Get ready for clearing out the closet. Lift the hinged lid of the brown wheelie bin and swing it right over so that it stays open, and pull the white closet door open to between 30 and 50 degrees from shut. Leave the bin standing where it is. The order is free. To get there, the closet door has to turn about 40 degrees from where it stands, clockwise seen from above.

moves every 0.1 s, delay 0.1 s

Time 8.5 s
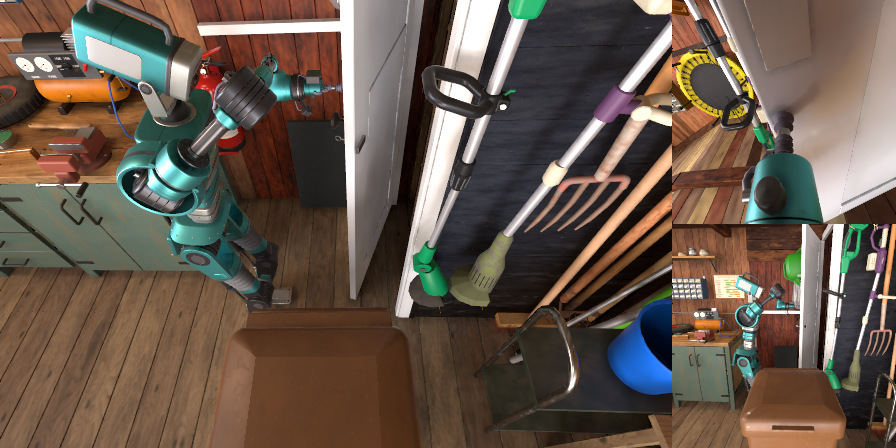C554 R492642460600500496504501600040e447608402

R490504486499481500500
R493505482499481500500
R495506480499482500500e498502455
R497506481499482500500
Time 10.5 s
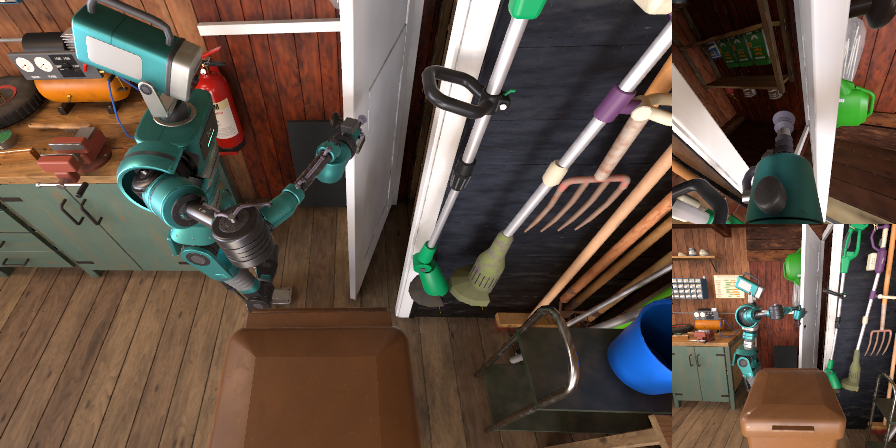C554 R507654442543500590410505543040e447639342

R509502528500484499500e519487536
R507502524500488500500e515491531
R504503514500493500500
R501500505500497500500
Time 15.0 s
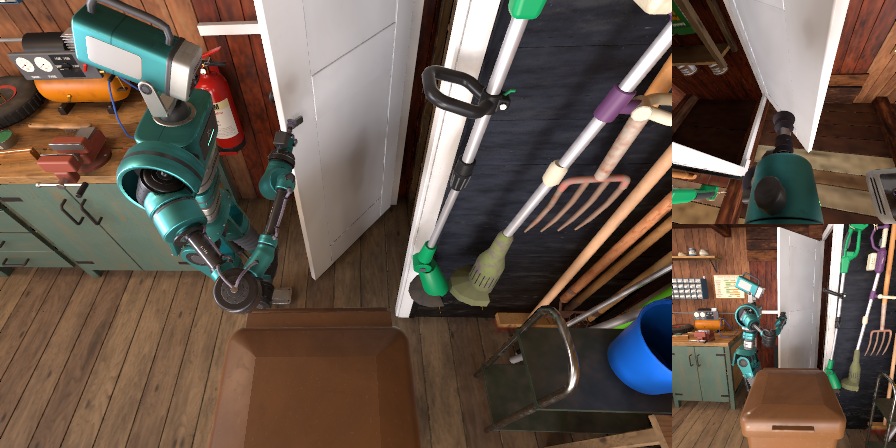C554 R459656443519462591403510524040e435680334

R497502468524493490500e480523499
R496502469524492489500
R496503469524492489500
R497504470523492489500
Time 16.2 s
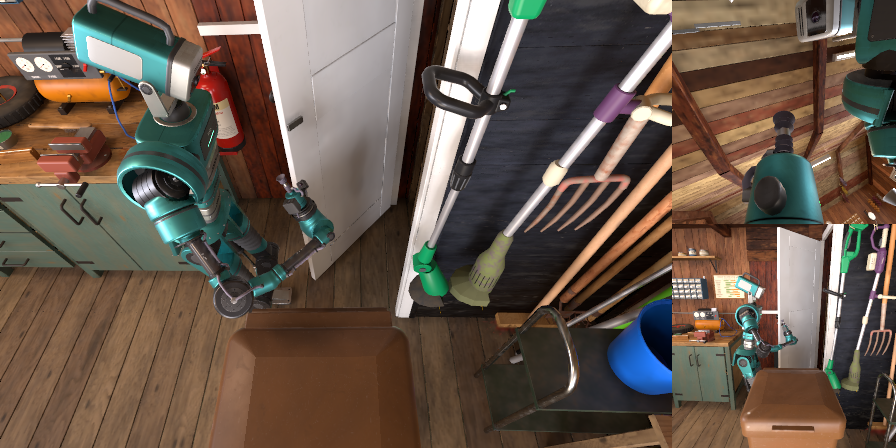C554 R454663399459409509410542513040e424704343

R496509466519492485500e503509514
R497509469518493486500e493524528
R497510469518492486500e481544556
R496512465518493486500e478546578
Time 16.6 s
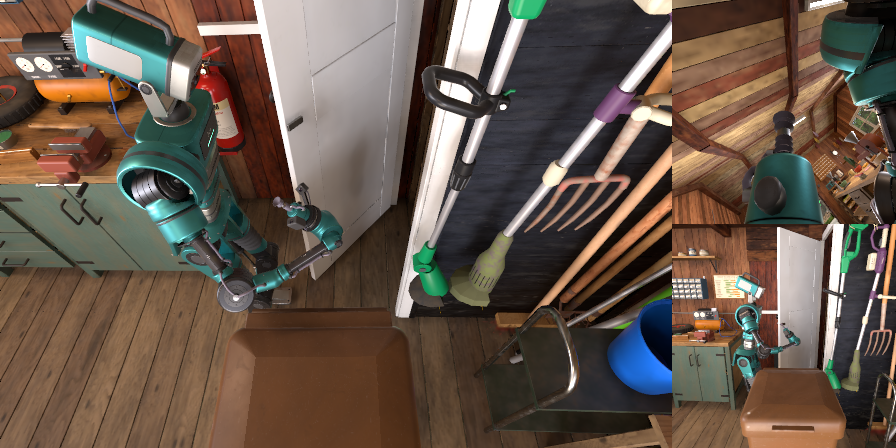C554 R452668385441422480419556517040e423710351

R495514462518494485500e487532581
R495516460519493484500e499514572
R496518459520492483500e508502555
R496517459520493481500e513495537
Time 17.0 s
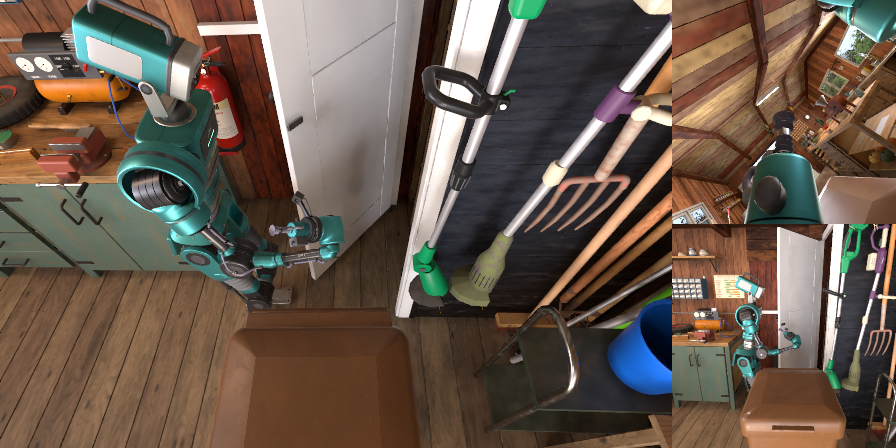C554 R450675368429446456432568528040e416724382

R496518461520494480500e516492529
R496517462519494480500e518490527
R497517464519494480500e518489519
R498517466519494480500
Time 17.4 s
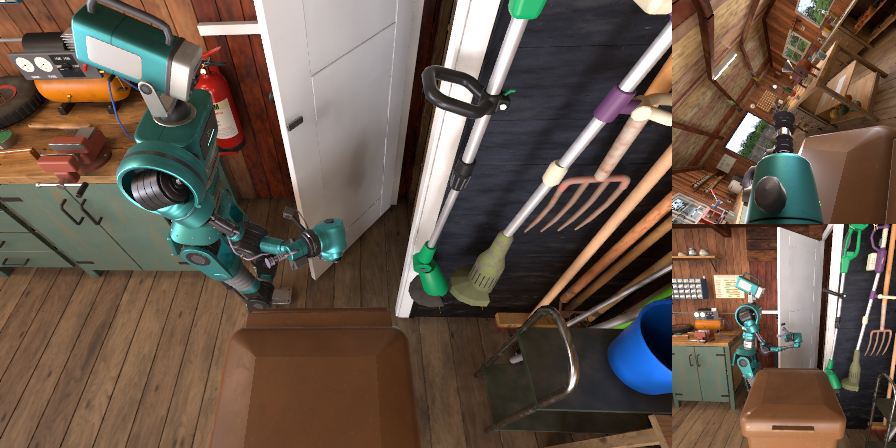C554 R448683351422482440449574544040e422721396

R498516468519495479500
R499515469519495479500
R499514471518496479500
R499515472518496479500
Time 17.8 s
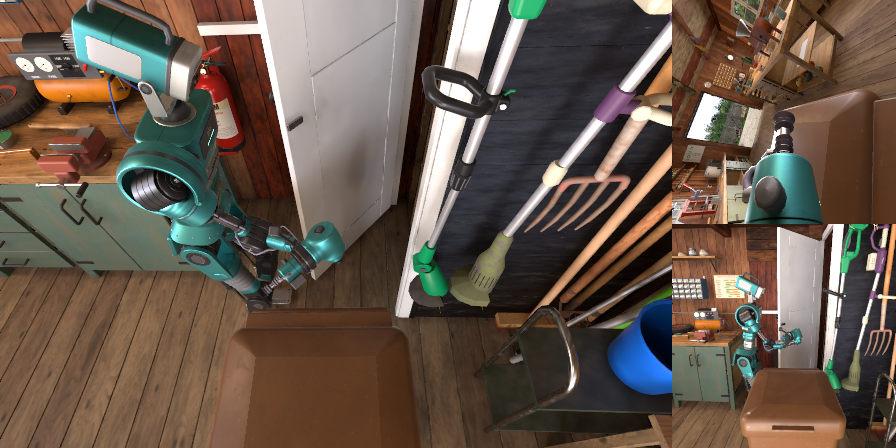C554 R446690337426523437468571563040e429717397

R500515473518496479500
R500514474518497479500e523482496
R499514474518497479500e526478497
R498515475518497480500e524478492
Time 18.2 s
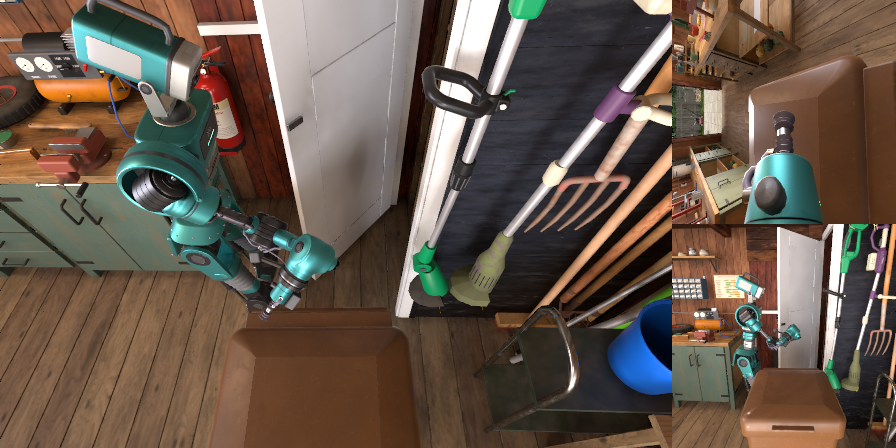C554 R446697325441560446486558580040e438711396

R498515476518498480500e525475488
R498515475518498480500e524472483
R499517475518498480500e523469478
R498518474517498481500e522465473
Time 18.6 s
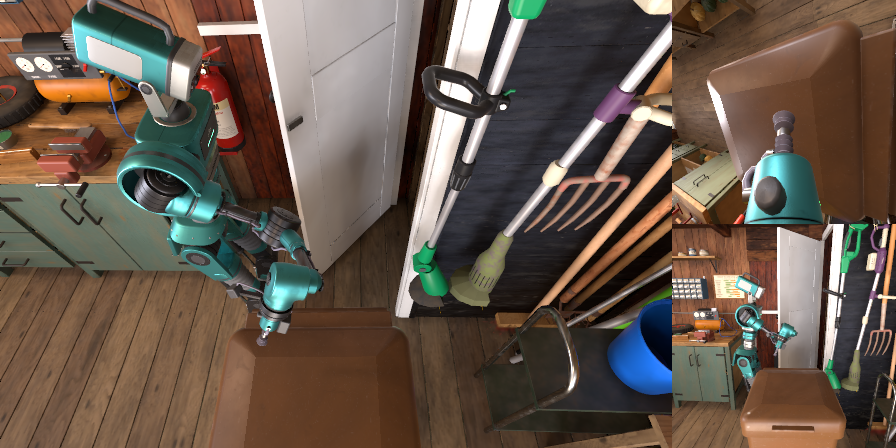C554 R445704314465587466498535594040e449700390

R498521474517498481500e517467467
R498524474517499482500e507475460
R498526476515499484500
R498527482511499488500
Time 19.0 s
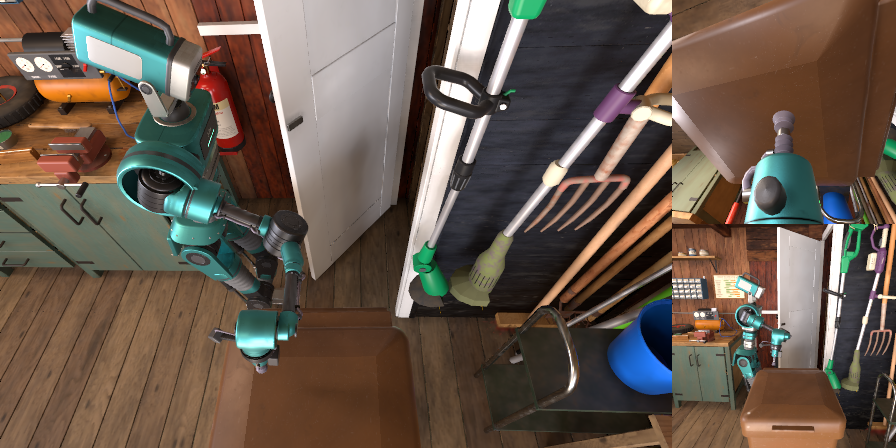C554 R444714302491599491502509600040e456687376

R499523490506499493500
R500511496
R500502499500500499500
R500500500500500500500
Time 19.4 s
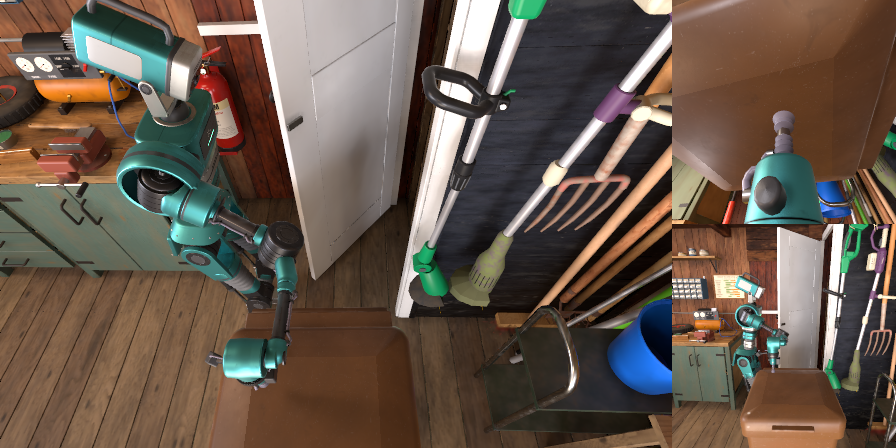C554 R444722298500600500501500600040e454686367

hold
hold
R506502494
R513505487
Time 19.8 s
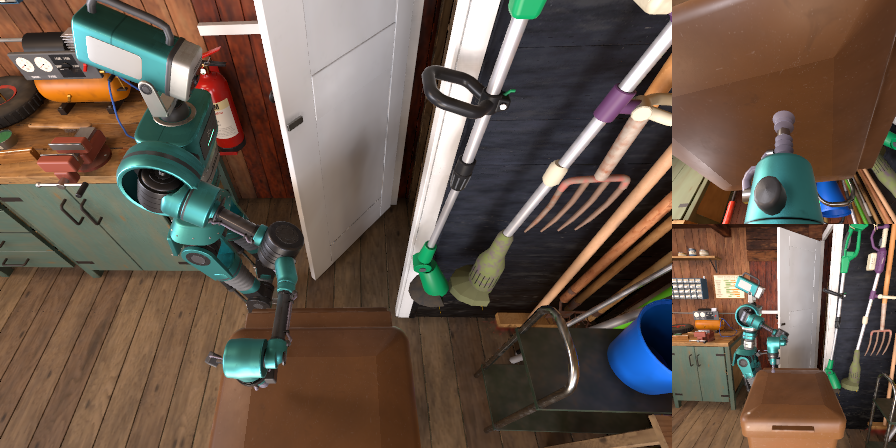C554 R444722298500600500501500600040e454686367

R519509483
R520512482500500500460
R515514486
R508516492
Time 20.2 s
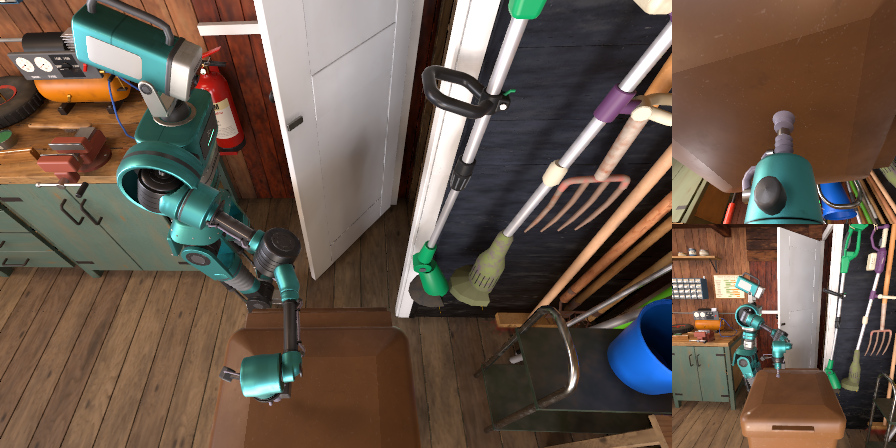C554 R452726291500600500501500600040e452685361

R504514497
R501511499
R500508500
R500507500
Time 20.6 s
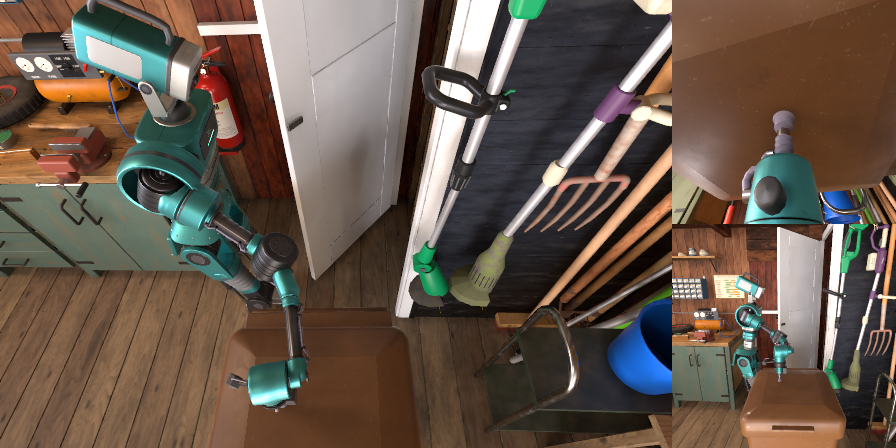C554 R454732289500600500501500600000e450686359

hold
hold
hold
hold
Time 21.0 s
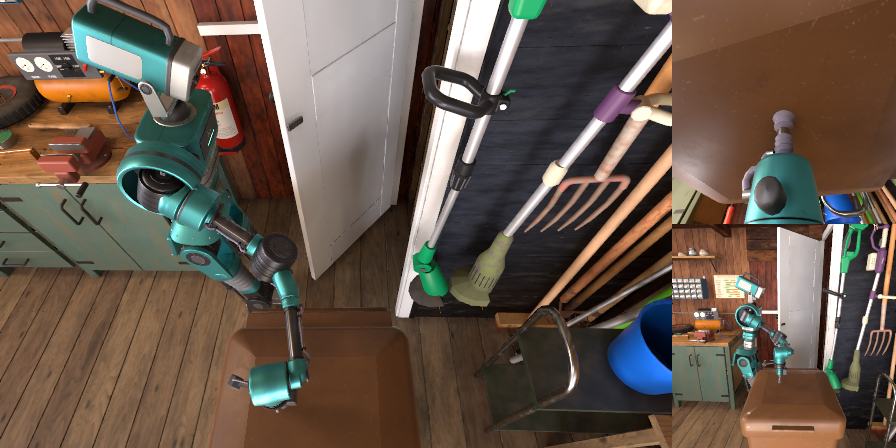C554 R454733289500600500501500600000e450687360

hold
hold
R500498499
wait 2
R500491501497500500500
R500483502494500500500
R500474505490500500500
R500469507487500500500e512496525
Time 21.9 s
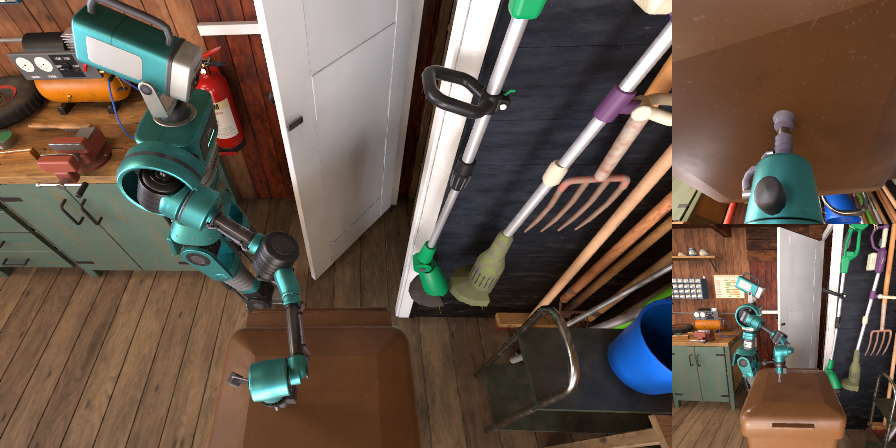C554 R454731290500600496501504600000e451688362

R500464511484500500500
R500457515482500501500
R500456518481500501500
R500460520481500500500
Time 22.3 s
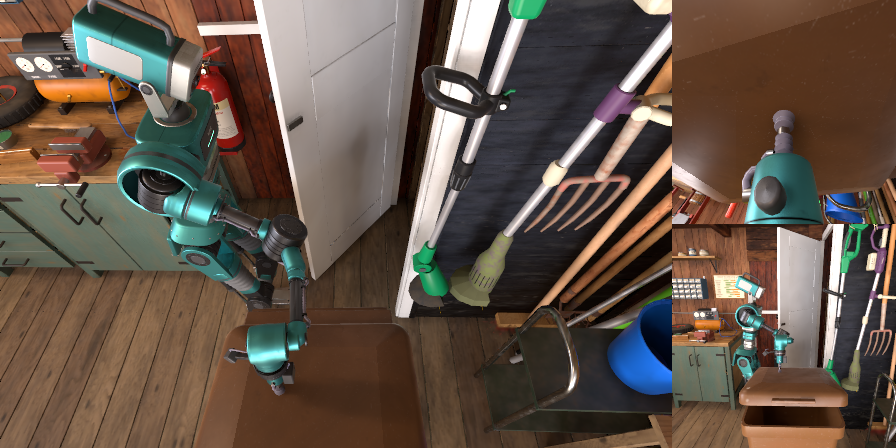C554 R454717295500596473501527596000e455687376

R500464522482500500500
R500465525482500501500
R500467528481500501500
R500469530481500500500e483519538
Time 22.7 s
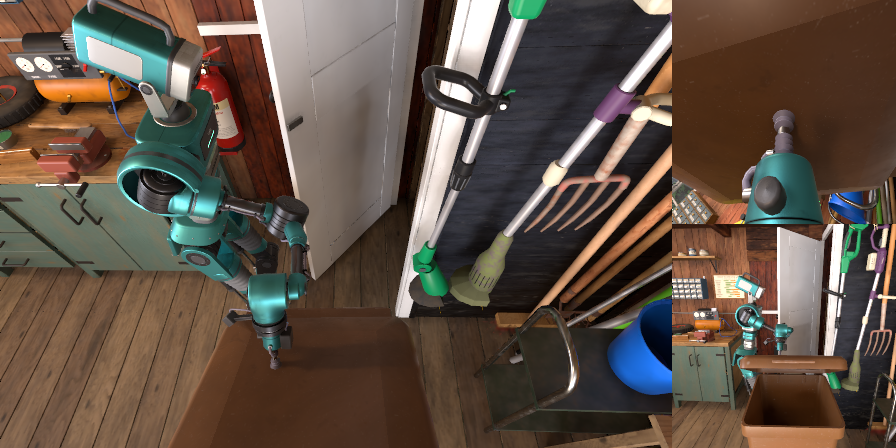C554 R454701304500585447501553585000e455690393

R500472532482500500500e475528532
R500475534482500501500e470530528
R501479535482500501500e466530526
R501481536483500500500e462531519
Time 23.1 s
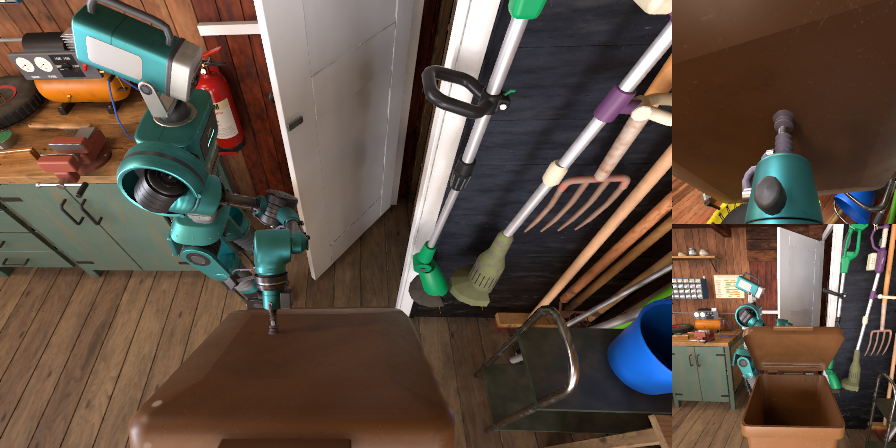C554 R454689318499565424501576565000e444701408

R501484538483500500500e458531512
R501486539482500501500e456529509
R501490539482500501500e456526503
R501493539482499501500e456525494
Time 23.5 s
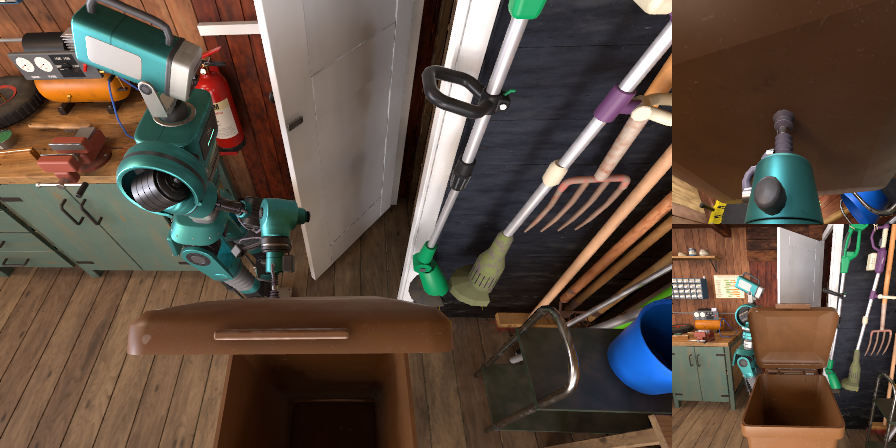C554 R454682334499541409501591541000e425715414

R501496540482500501500e459523485
R501499540482500501500e463520478
R501502539482500501500e469516474
R501504538482500501500e474511478
